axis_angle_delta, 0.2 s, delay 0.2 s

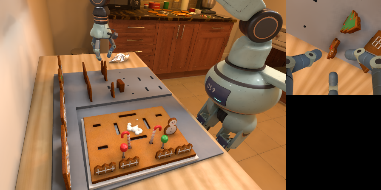R 555 -308 117, 0 0 -100, 100 -1 0, 47, tips 0 -32 147, 27 15 146, -27 16 147. Base. Camera 706 514 447, -36 -75 -55, -92 37 10

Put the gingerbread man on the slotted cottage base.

position: 0.2 0.0 -0.6; rotation: -0.50 -0.64 0.58 0.6; gripper: 4.7; thumb: 0.0 0.1 0.0; index: -0.1 -0.1 0.0; middle: 0.1 -0.1 0.0
base: 0.0 0.0 0.0
